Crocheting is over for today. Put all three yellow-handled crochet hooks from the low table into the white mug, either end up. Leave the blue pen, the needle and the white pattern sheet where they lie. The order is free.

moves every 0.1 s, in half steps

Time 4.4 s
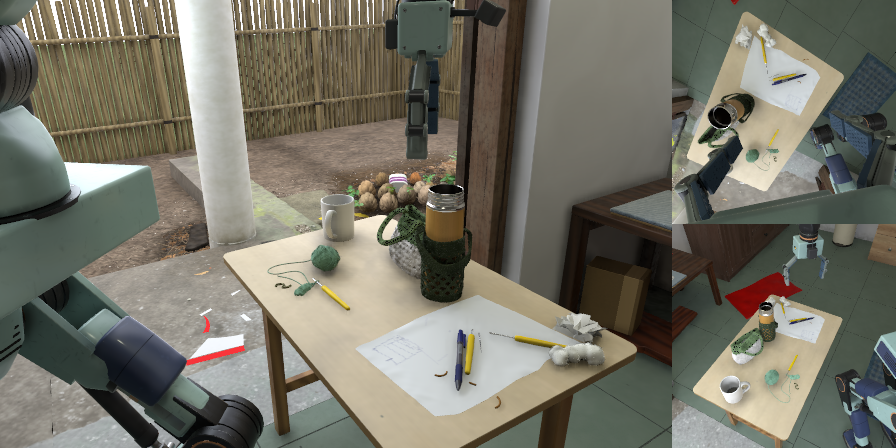C521 R530535424501600501474501404138e458425391

R500500500500500500483
R504506499
R512518499499500498467
R525534498498502494500
R538550499497504488472
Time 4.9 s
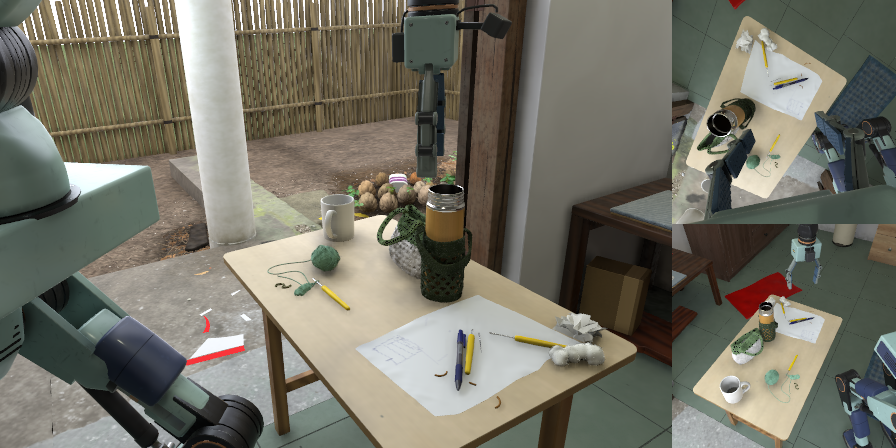C521 R532539423503600500473501404103e460427392

R551564497492504481500
R561576498492506477472
R565578497492506474500
R567578496491506472473
R565580497491506472500
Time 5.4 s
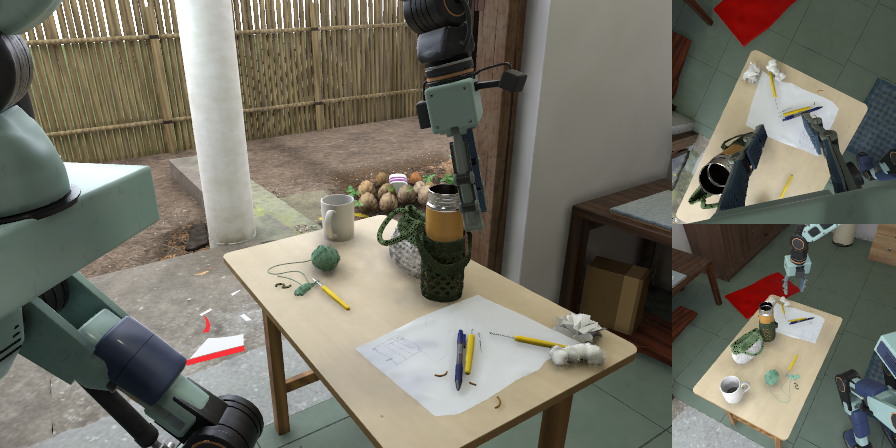C521 R550561422524597491467499405058e469436401

R564584495491506472472
R560582496492506474500
R557586498491506472486
R549586498491506475500
R539580498492506477500
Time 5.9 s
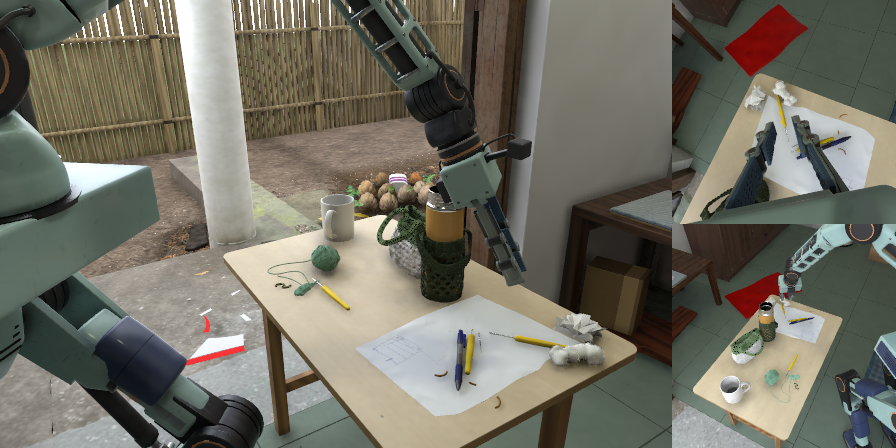C521 R565584421543588481461499408030e476456421

R529568497494504480500
R519560499497502488500
R512544499498500494500
R504530499
R501516502
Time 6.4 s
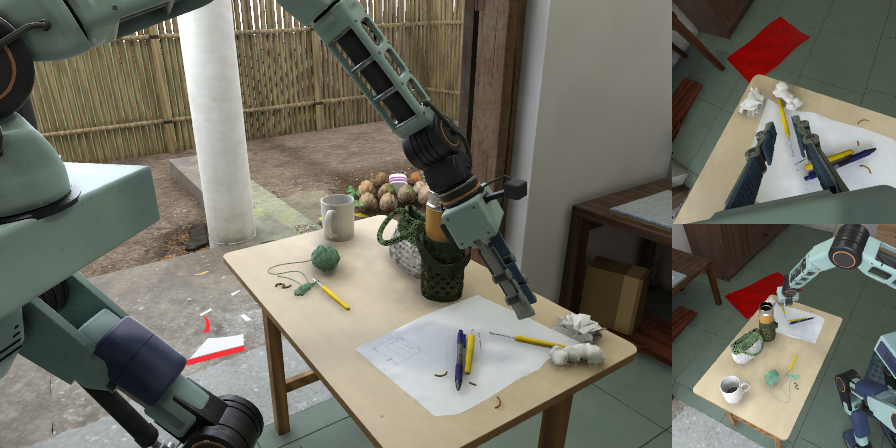C521 R569597421549584478460500408030e476471432

hold
hold
hold
R499518503500500500494
R499536503500500500491
R499548503
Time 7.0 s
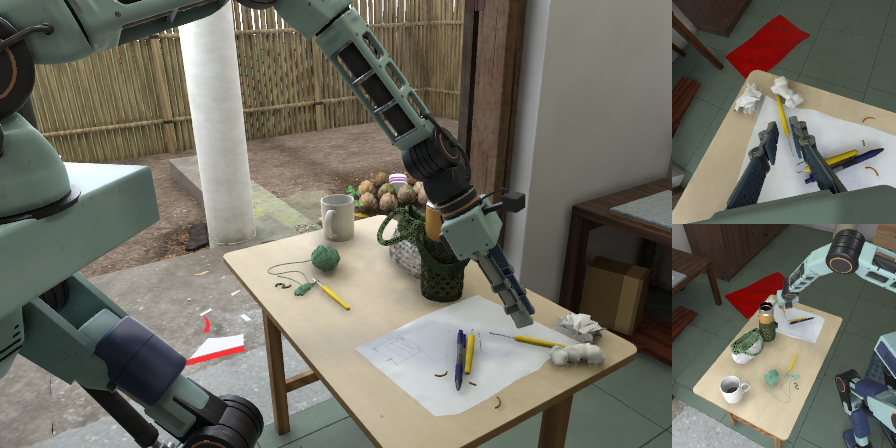C521 R569601421549584478460500408022e477475433

R499548503501498497500
R499538503
R501522502500500500500
R500512500
R499510498
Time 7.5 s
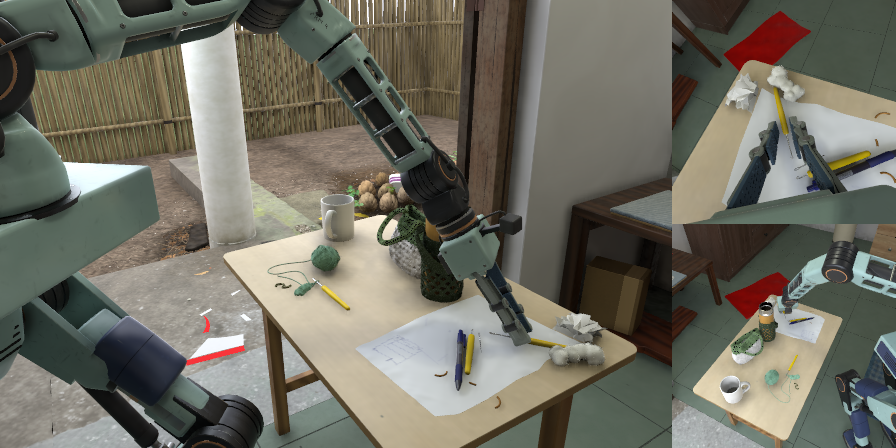C521 R569610422550584478461500408021e477483435

R500506500
hold
hold
R500502500500500500490
R500500500500500500490
R500500500500500500490
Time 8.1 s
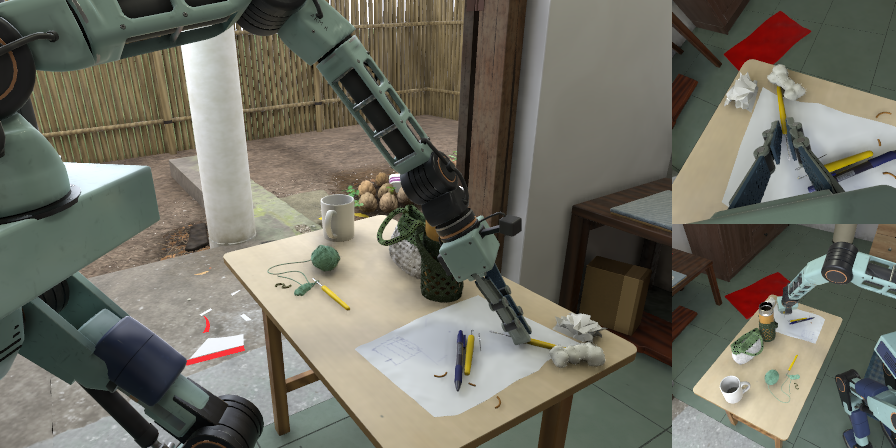C521 R569610422550584478461500408011e477484435

R500498500500500500497
hold
hold
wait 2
R498486501
R492468503
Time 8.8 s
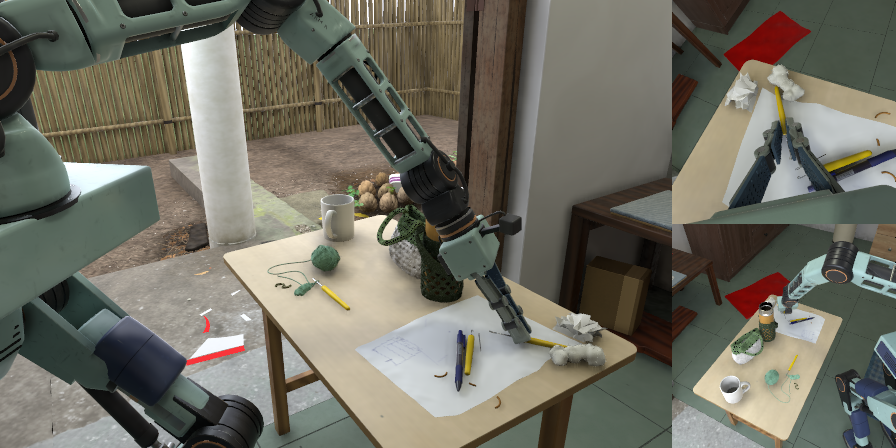C521 R569609422550584478461500408009e477483435

R476444507501500502500
R459432511503502505500
R441428520509506511500
R428430529514512517500
R421434533516514520500
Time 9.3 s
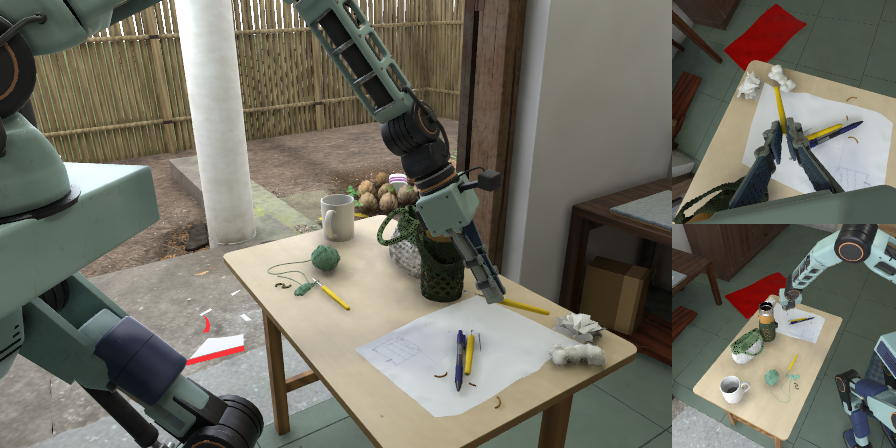C521 R556591426544588482457503410009e471461431

R417440541517512522500
R416446547516512520500e485428445
R416448551516514520500e483436449
R418452557517514522500e481448457
R420456563517512522500
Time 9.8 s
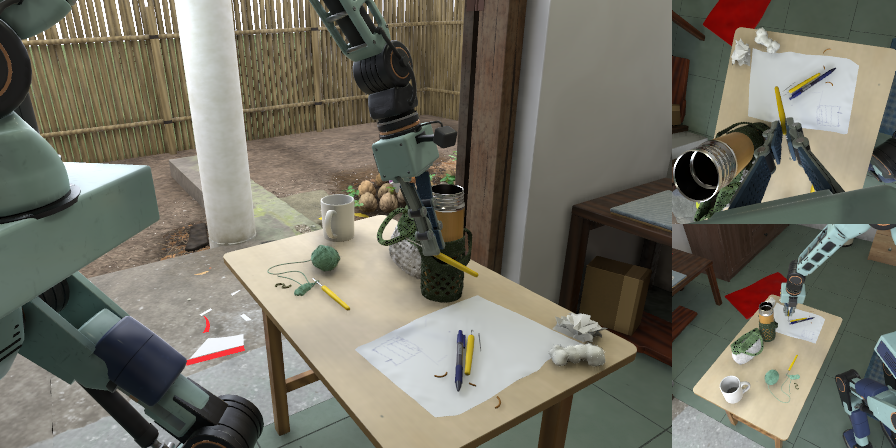C521 R534577439526596493446508417009e465442419

R422460567517512522500
R422460571519512521500
R426464576517512522500
R429466581517512522500
R435468587517514522500
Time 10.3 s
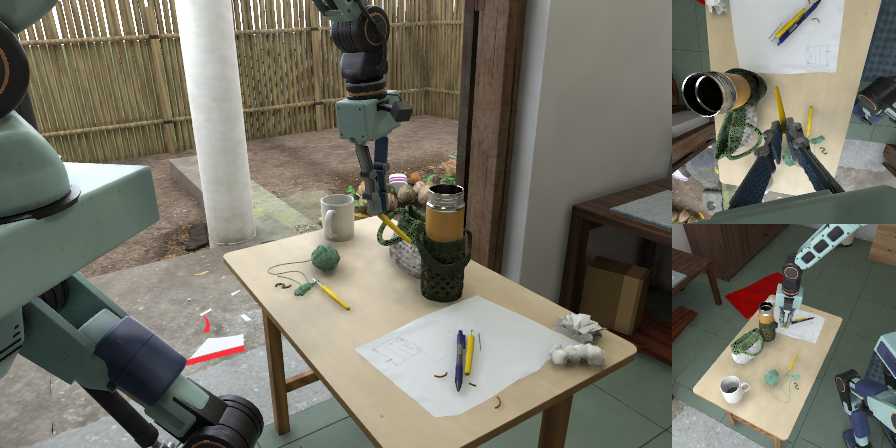C521 R514566459508599507435510425009e460435414

R441472588519514521500
R444474596519512521500
R450478594519512521500
R454480600519512521500
R461484600516512520500
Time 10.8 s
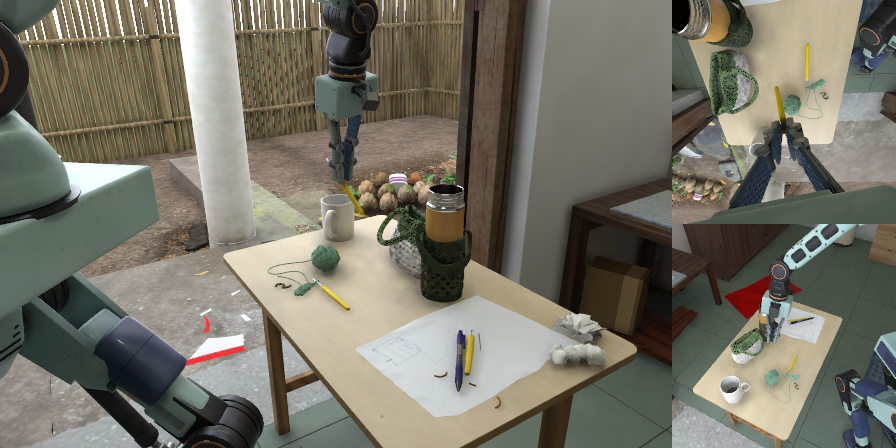C521 R500559484491597523425509434009e461436416

R466486607518512519500
R470492607518512519500
R477496607518512519500
R483502608518512519500
R491508602519514518500
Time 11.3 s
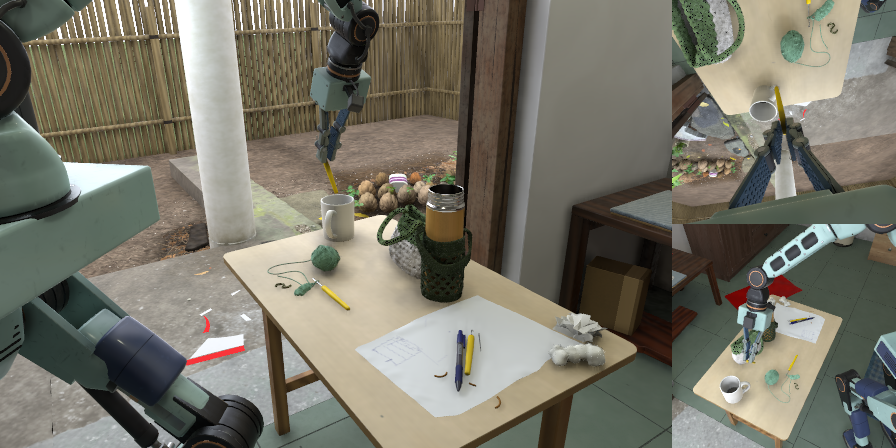C521 R492557513478589539417503444009e467448424

R495516600518512517500
R501522581513508513500
R504528560510506508500
R505526535
R502524518503502501500
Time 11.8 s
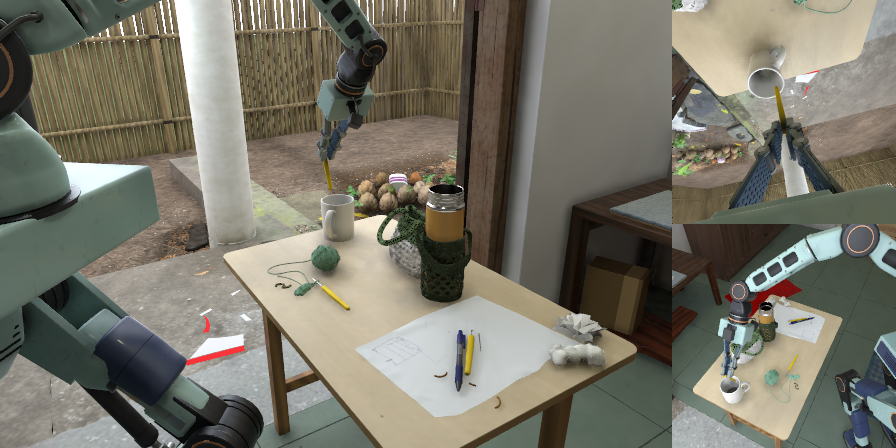C521 R492563532471582549413500450009e472463432

R502514506
hold
hold
R506502506
R511506512
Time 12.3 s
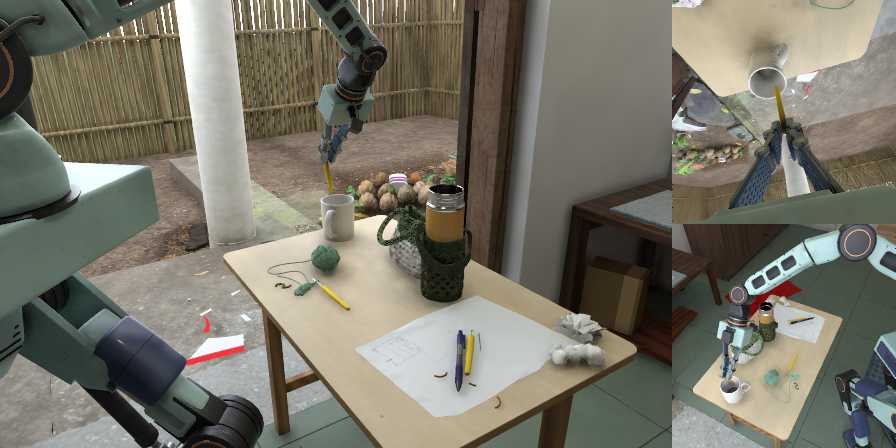C521 R493565533472582550413500451009e472465433

R514524514
R516542509
R513562501
R509570496
R507570493
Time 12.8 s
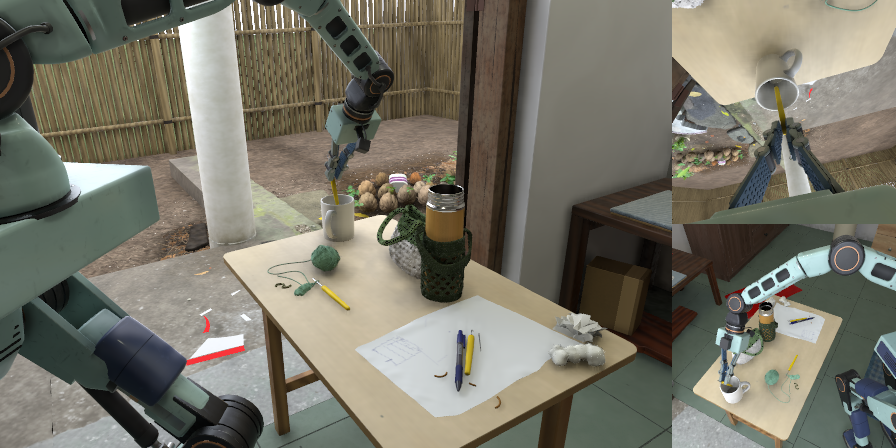C521 R496577535471582549413500450009e475476436

R504562492
R503550493
R504538495
R505526497
R501518497
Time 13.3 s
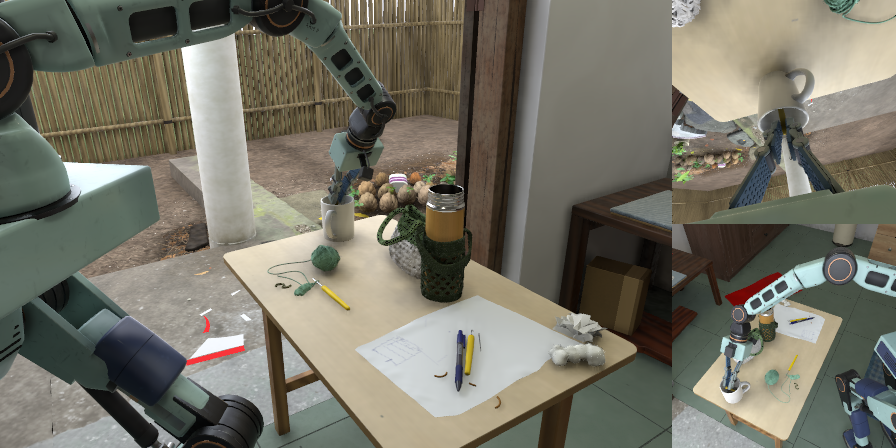C521 R497590533472582550413500450009e477485437

R499508498
hold
hold
R500500500500500500510
hold
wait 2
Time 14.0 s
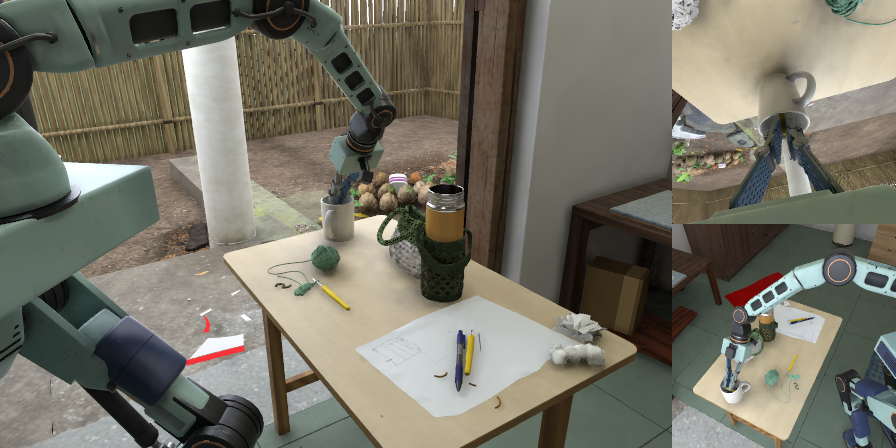C521 R497591533472582550413500451010e477486437

hold
hold
hold
hold
R500498500
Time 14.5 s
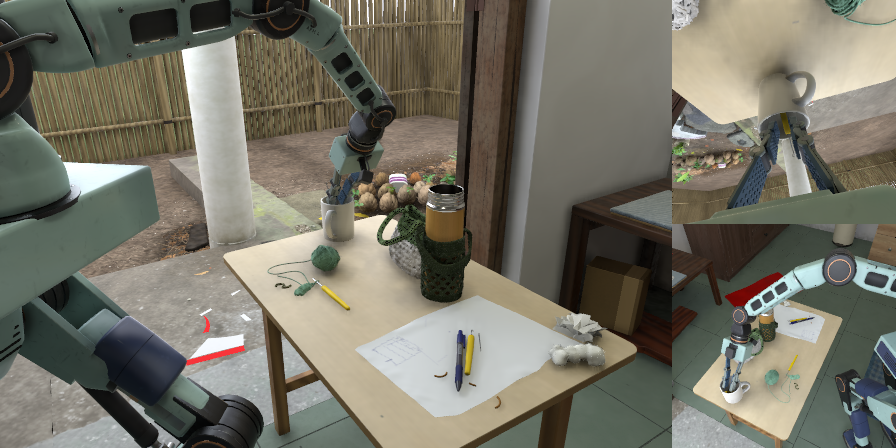C521 R497591533472582550413500451020e477486437

R502486496
R502470489
R505450472
R505440451500500500504
R506446423497500499500e516424441
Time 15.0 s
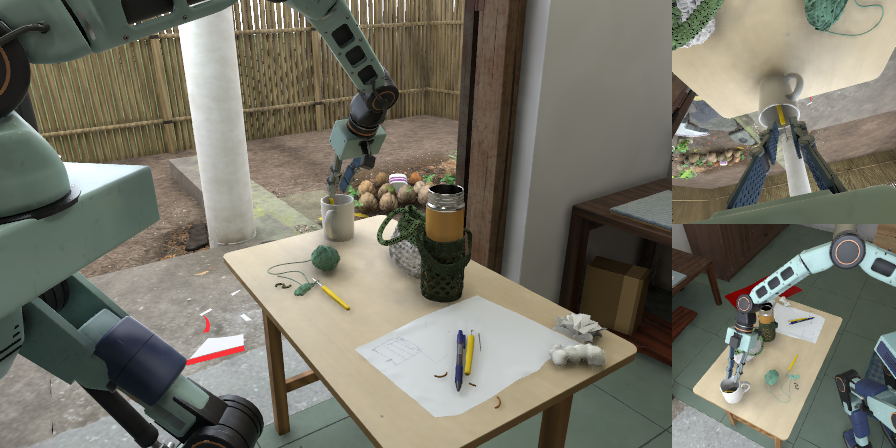C521 R498580525473582550413501451024e478474431

R504462406496498501503e516430434
R503482392494498499500
R500498389494498499500
R499512387494498499500
R501520391493498497504
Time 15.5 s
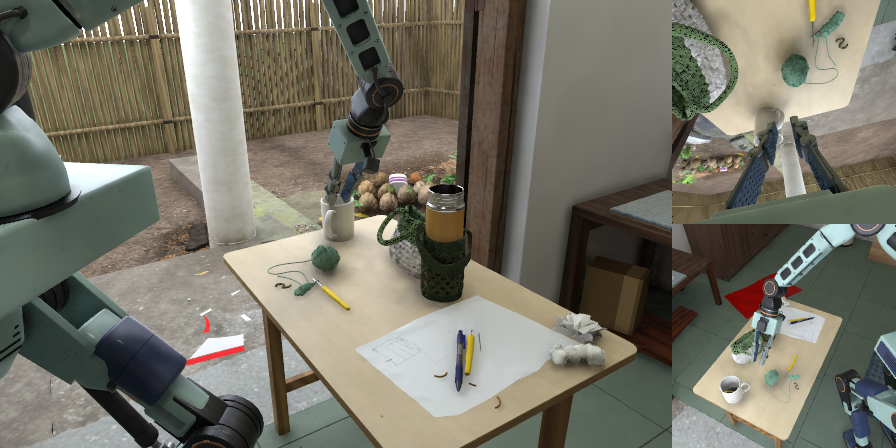C521 R499578496474585546413501450027e481458413

R500526392493498497500
R498530396493498497500
R499536397493498497500
R498542400493498500500
R499550405494498499500
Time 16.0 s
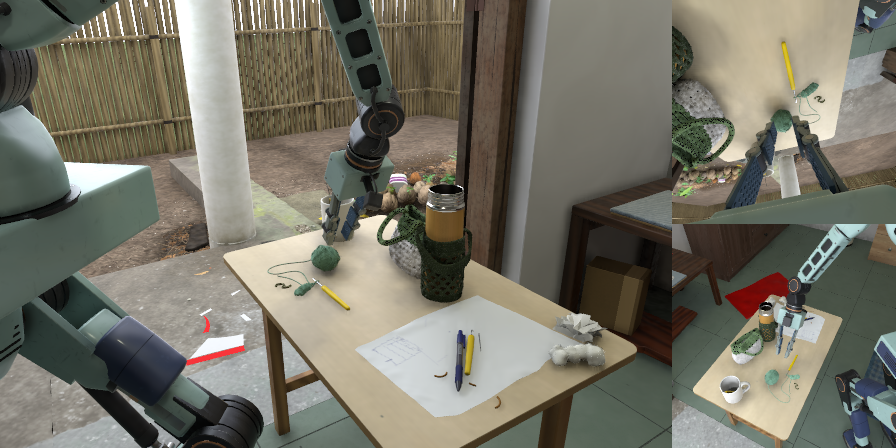C521 R498586470476587542414500450029e484454398

R498552417494498499500
R498552436494498499500
R500548457496500498500
R499538477
R501526490
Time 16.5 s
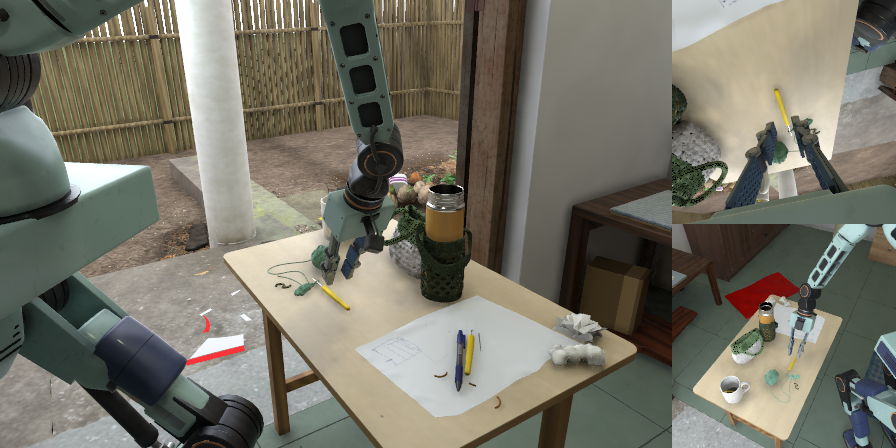C521 R498600455477589539414500449029e489461391

R501514497
hold
hold
R499512498500500500495
R499526498500500500492
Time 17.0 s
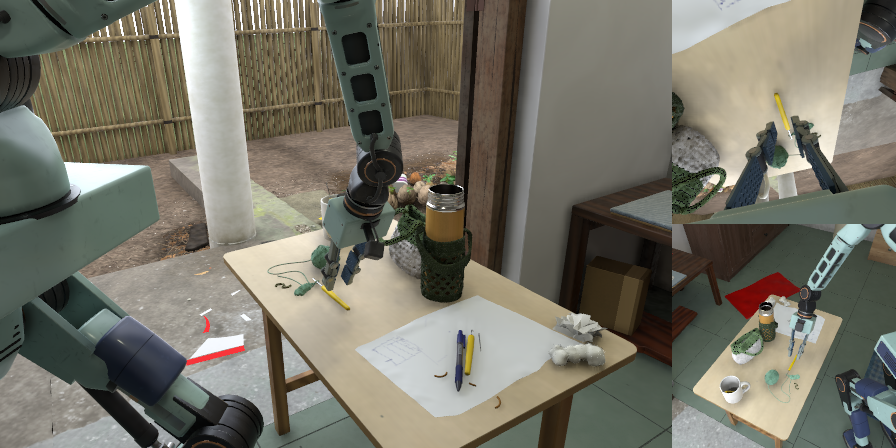C521 R498603454477589539414500449025e490463392

R501532497
R502530499
R500524500
R500520500
R500514500
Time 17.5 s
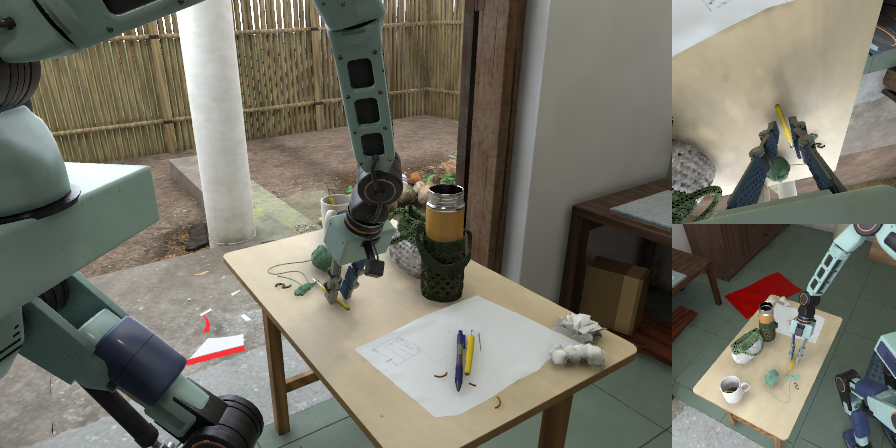C521 R498610454477589539414500449021e493469392

R502510499
R500506500
hold
hold
R500502500500500500490
R500500500500500500490
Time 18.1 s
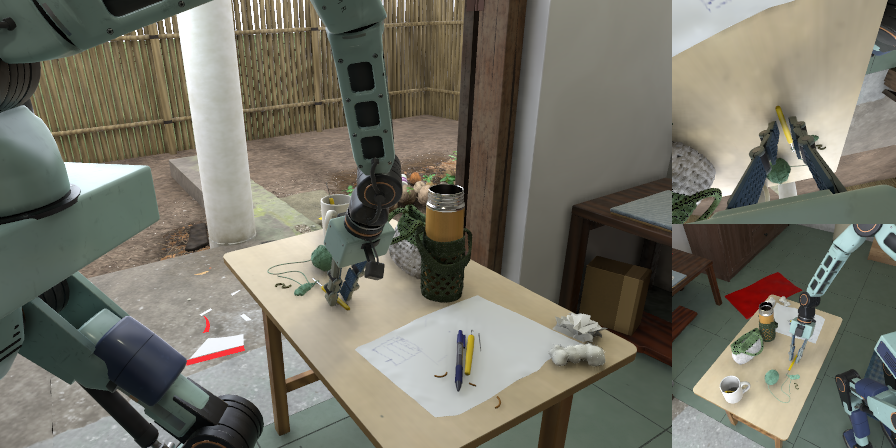C521 R498610454477589539414501449019e493470392

R500500500498500501489
hold
hold
hold
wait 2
R497498495
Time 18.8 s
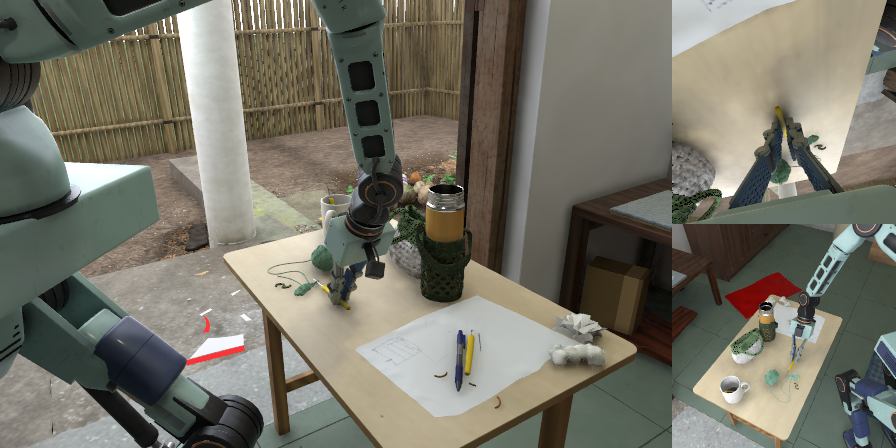C521 R498610454477589539414500449009e493470393

R496498491
R501498487
R506498484
R510498479
R513500477
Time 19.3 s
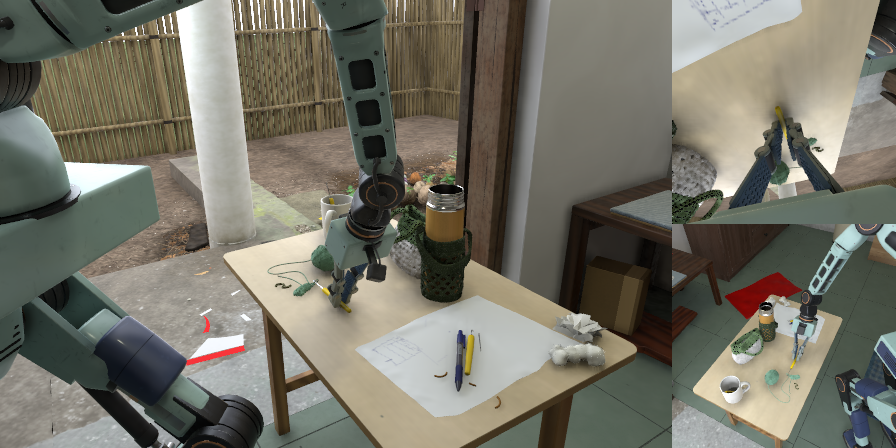C521 R499610450477589539414500449009e493469390

R514500478
R511498483
R505498489
R502500496
hold
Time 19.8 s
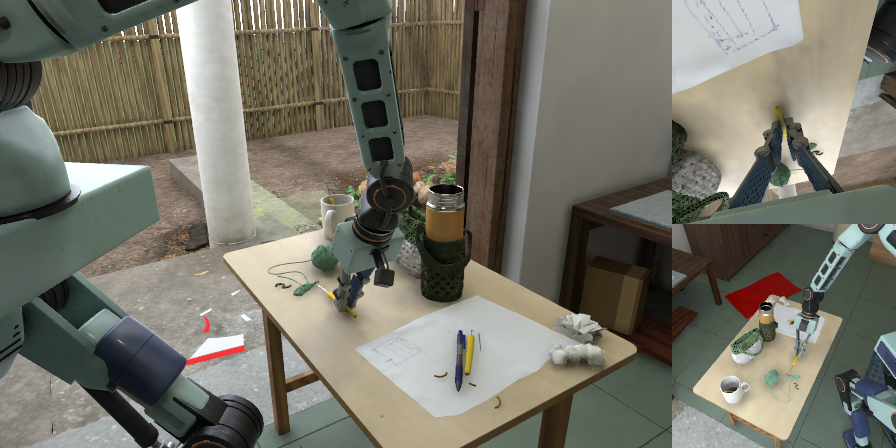C521 R501610446477589539414500449009e493469387

hold
Re503504486
hold
Re505510472
Re507514464
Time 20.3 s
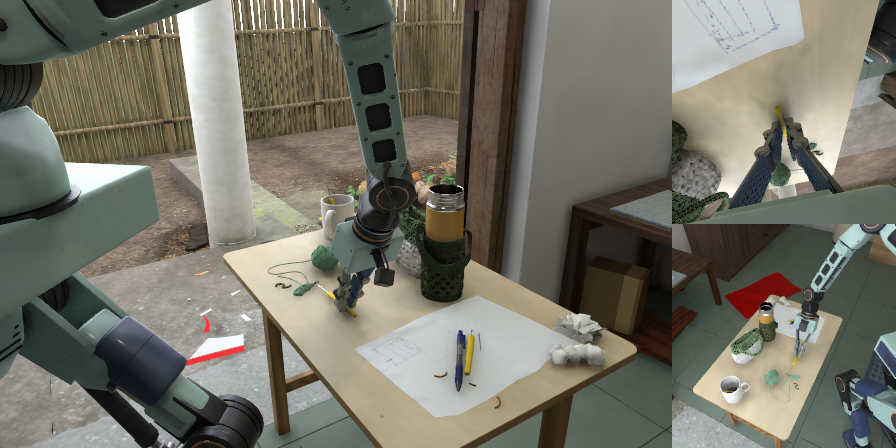C521 R501610446477589539414500449009e494470384

Re507516467
Re506516469
R500492500
R498478501
R496458512501498497500
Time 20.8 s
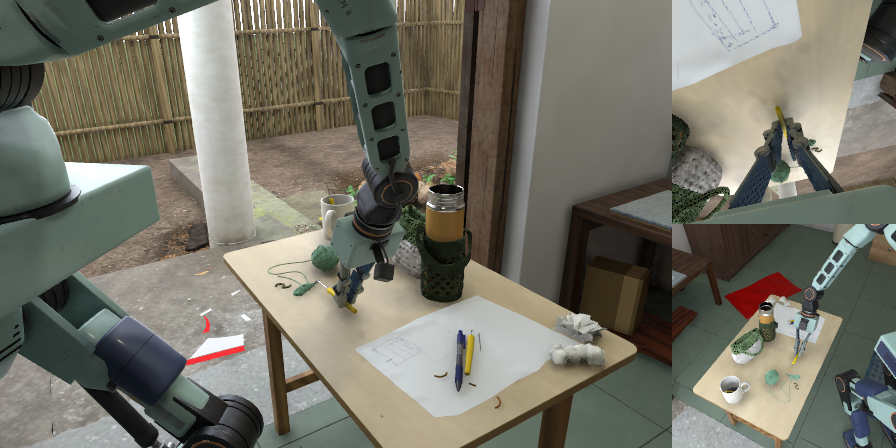C521 R501606447477589539414500449009e495471378

R491438526499496496500
R487432535495492489500
R485440539491484479500
R486450543489478473500
R488454547488476472500
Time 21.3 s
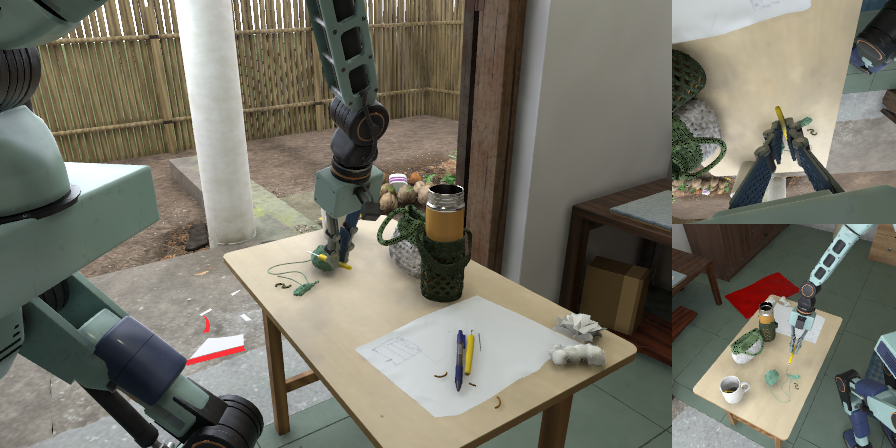C521 R497591457488594531423510437009e485453391

R490458546487478473500
R489460548488478472500
R490464550488478472500e426458581
R491462554488476472500e419464581
R493464555488478472500e414470580
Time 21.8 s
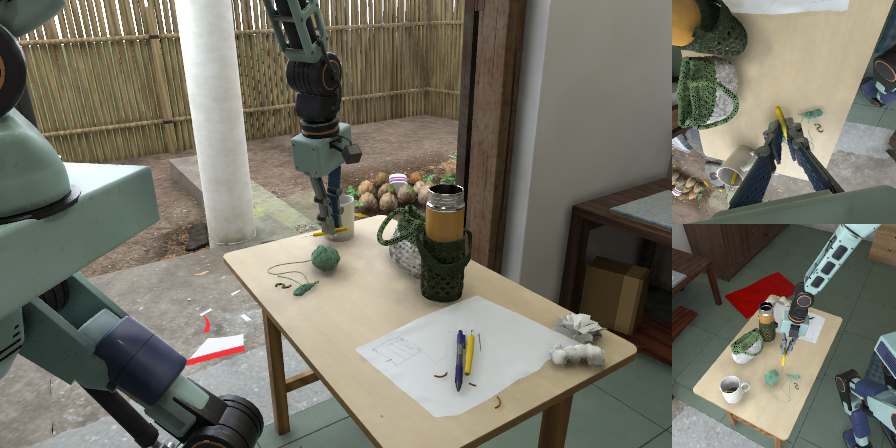C521 R495580471508598520442520421009e465439414

R495464557488478472500
R495466557488478472500
R496468555488478472500
R497468557487478470500
R497468560487478470500
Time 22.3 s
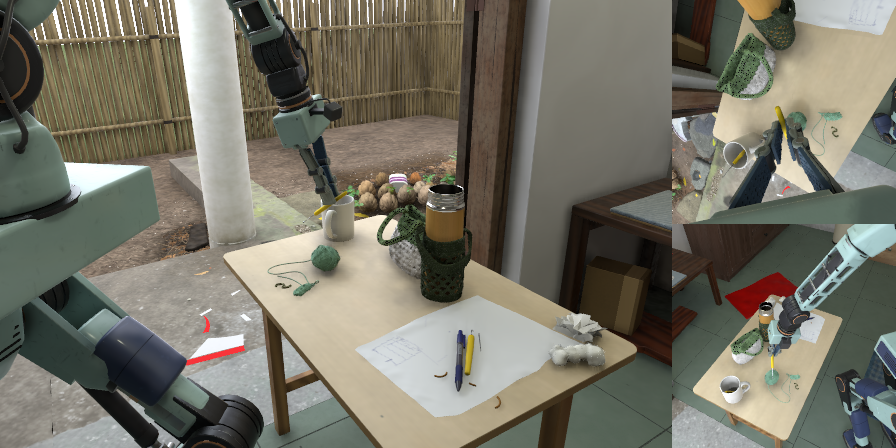C521 R493571487530595513466523409009e443435432

R500470560489478469500
R502472557490478471500
R500472560488478472500
R502472561488478472500
R505474564489476469500
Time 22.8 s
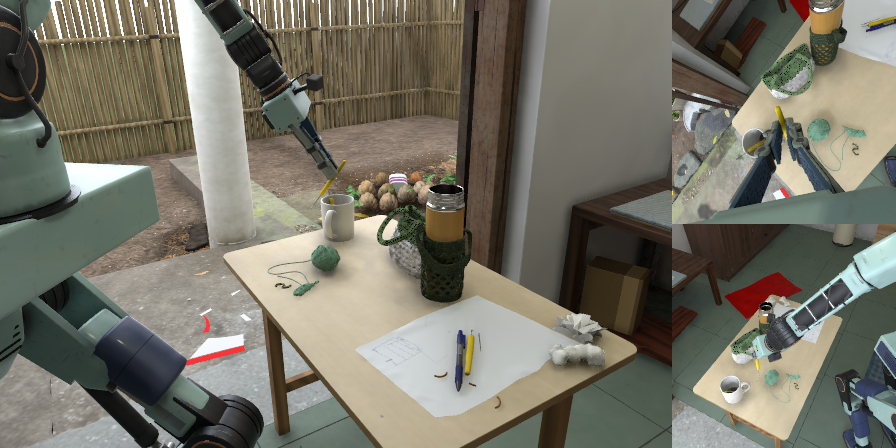C521 R494563503551585512492518402009e424439444

R505476562489478469500
R505476564490478471500
R509478564488478472500e461536531
R510482561488478472500e477534527
R511486560491478472500e490534524
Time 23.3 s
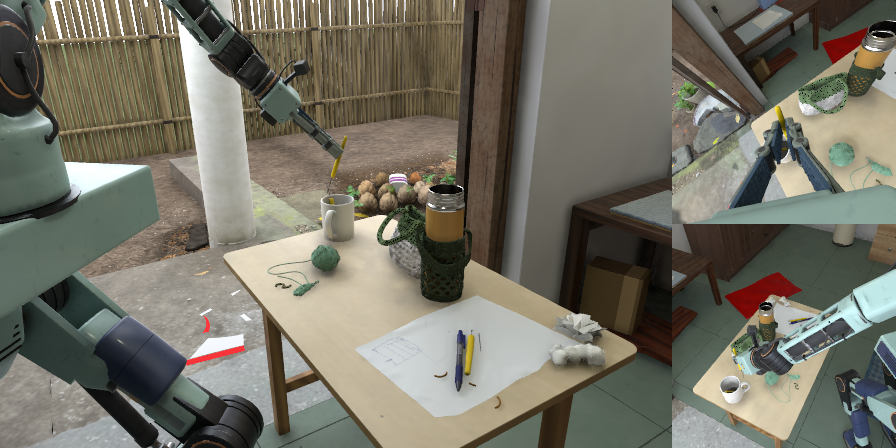C521 R495557520569571516516506401009e413448453

R512492557493482476500e497534521
R512500554495486482500e499538524
R512508543495490489500e500536522
R508514526
R503514512
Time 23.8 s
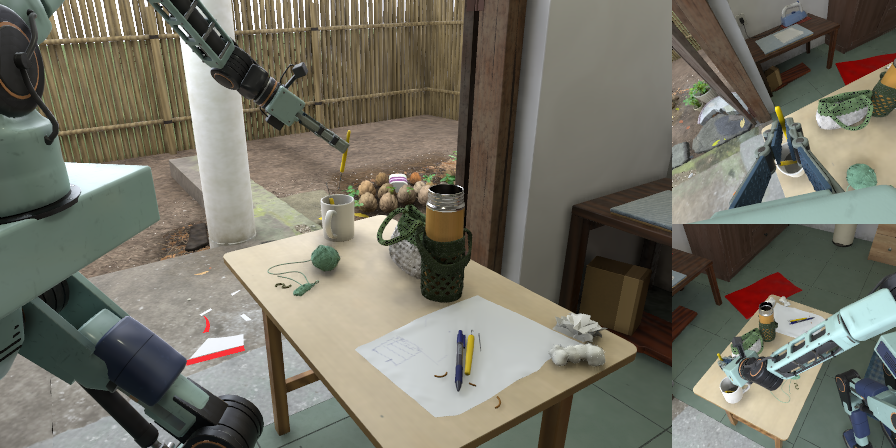C521 R498558531575563519525499403009e413458458

hold
R500502500
hold
hold
R496506498
R492514498
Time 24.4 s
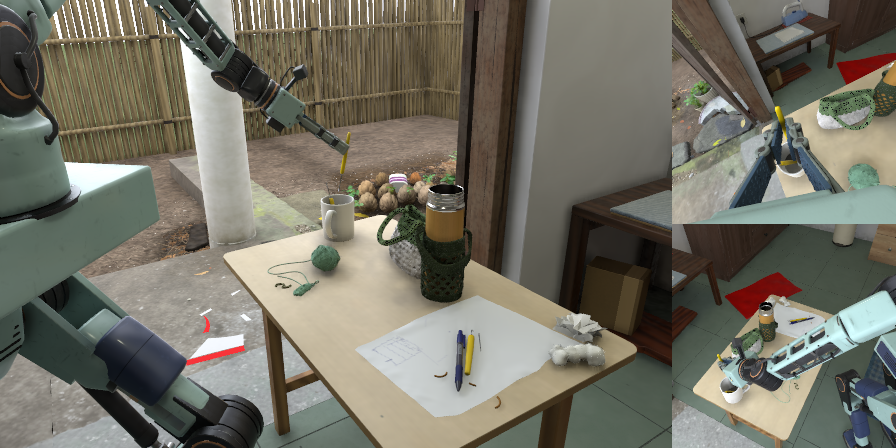C521 R498560531575563520525500403009e413459459

R490530499e497518509
R491546497e499526513
R491560497e501536516
R489568498e498544518
R492564498e501542516
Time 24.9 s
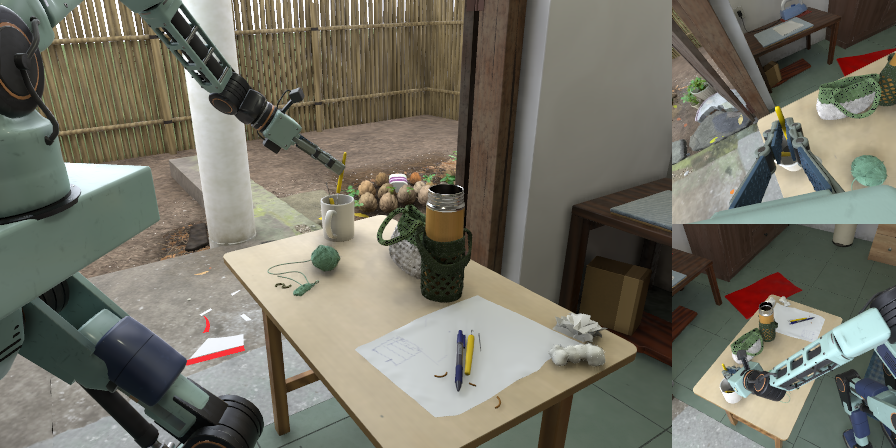C521 R495573530575563519525500403009e412467462

R493556500e500538514
R496548498e501534512
R496536498e496526508
R497524499e496518505
R498514501e498512504
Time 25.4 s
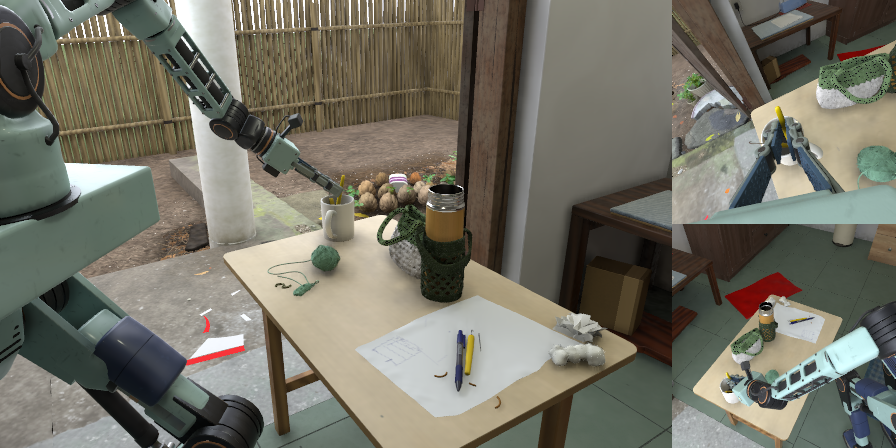C521 R494584530575563519525499403009e412475465

R500508500e498504501
R499504498e498502501
hold
hold
R500500500502500499510
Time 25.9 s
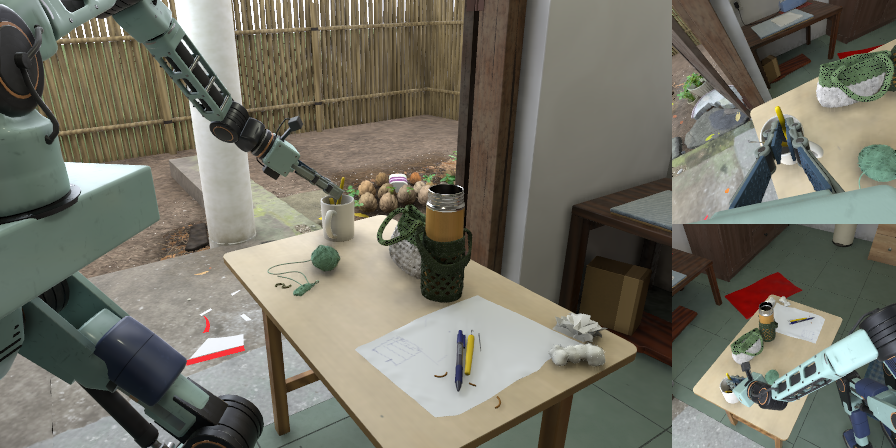C521 R494585530575563519525500403009e412476465

hold
hold
hold
hold
hold
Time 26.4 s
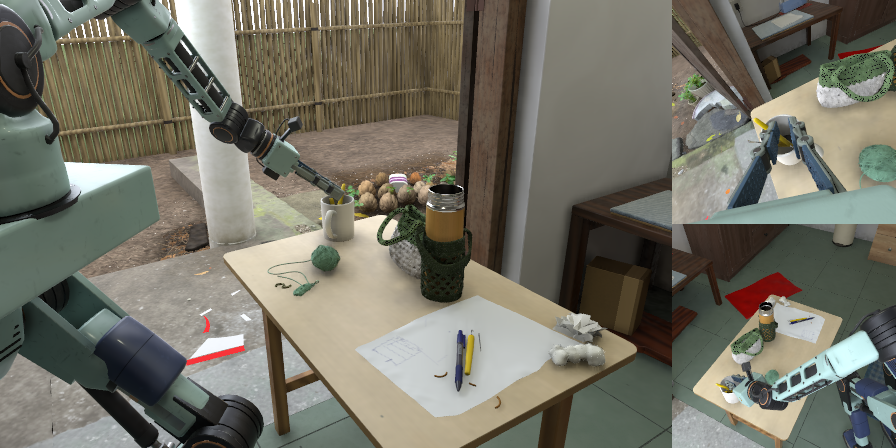C521 R494585530575563520525500403019e411476466

R500496500
R498484497e510480493
R495470489e511462488
R500456464e504442481
R508450440501502502503e504430473
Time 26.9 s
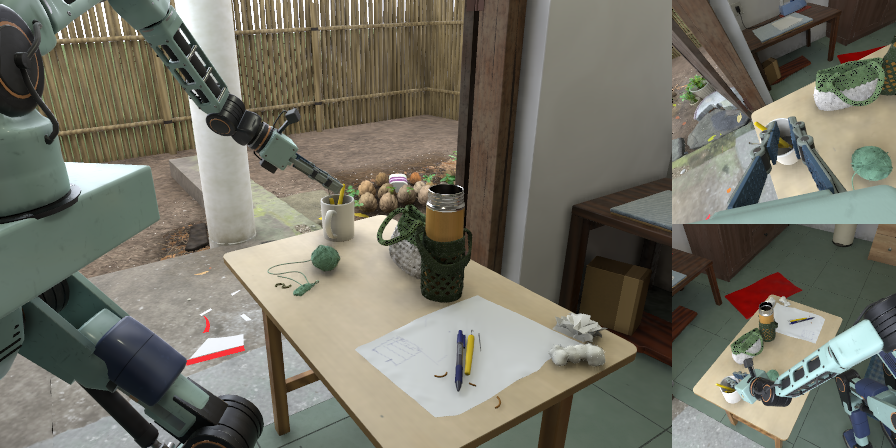C521 R493579526575563520525500403019e412468463

R516460427508512509500
R523476422514524514500
R526488425517528518500
R526494425518530519500
R524498428518530519500
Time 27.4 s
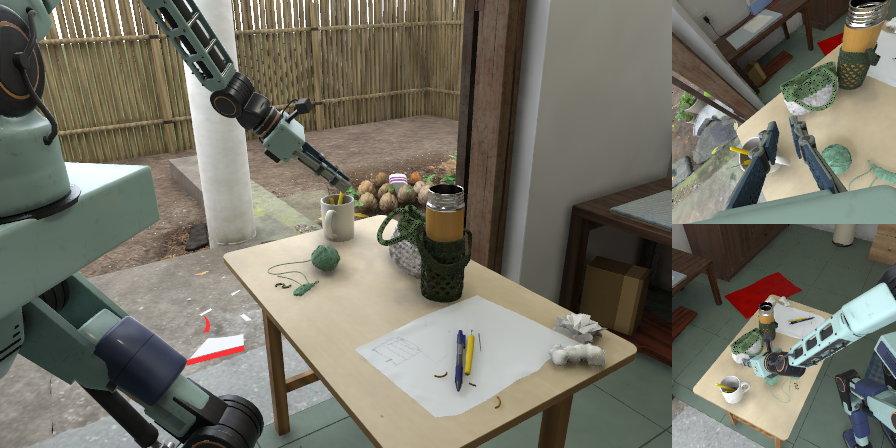C521 R499573506570570515505515401022e416454456

R525500430517528518500
R527502429517528518500
R527504429519530518503
R527506429519530518500
R525506430517528518500e519486485
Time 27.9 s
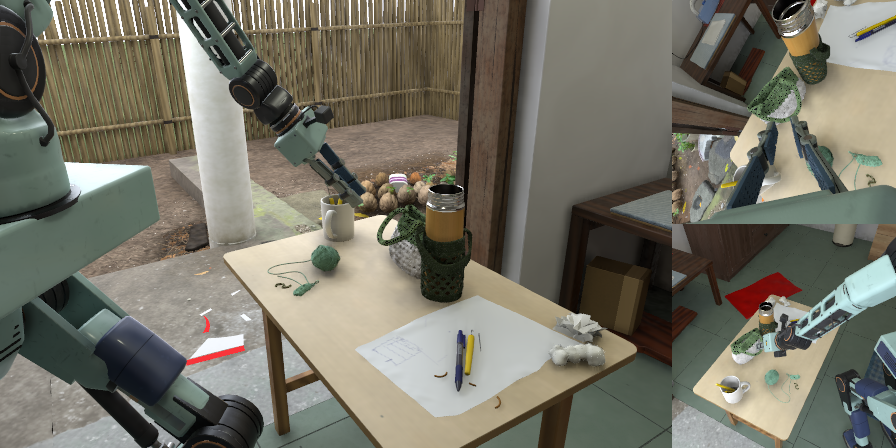C521 R506573487561579510475531408025e422447450

R527508429517528518500e518490488
R526510432518528519500e532488483
R529510428518530519500e550482474
R527510429519528518500
R526512432519528518503
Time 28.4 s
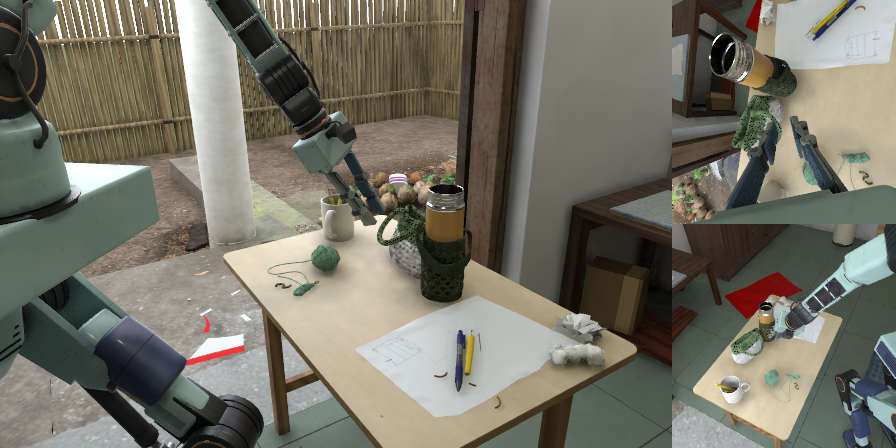C521 R513576468549586510447539425025e432443444

R528514431518528519500
R528514431518528519500
R526514432518528519500
R526514432519528518500
R526514432519528518500
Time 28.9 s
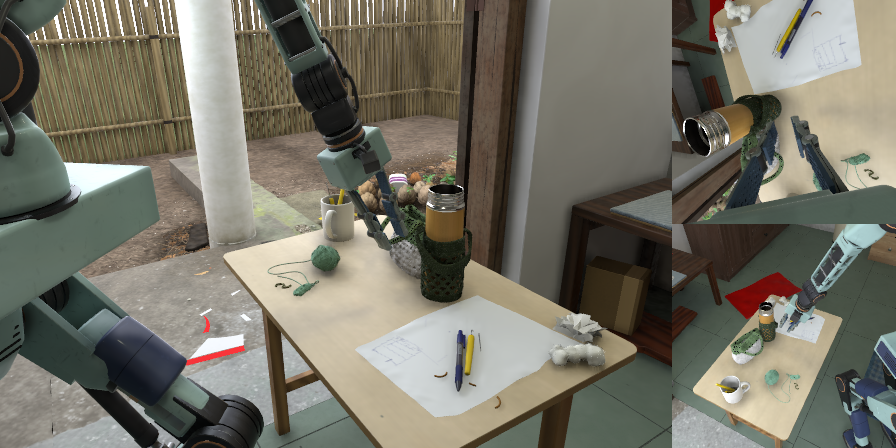C521 R521580449537592514423539449028e456438424

R526514434519528518500
R529516432519528518503
R528518431519528521503
R528518431521528520500
R529518432519528518500
